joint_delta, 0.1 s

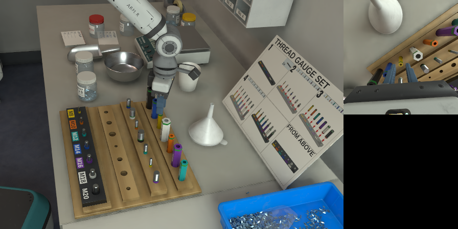R joints -10 52 82 0 46 18, 681 106 104, 0 0 -100, -14 -99 0, 27. Torso joints 518. Base. Camera 694 -756 782, 2 77 -63, 99 6 10

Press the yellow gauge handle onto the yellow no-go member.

R502500500506500493500 B500500500
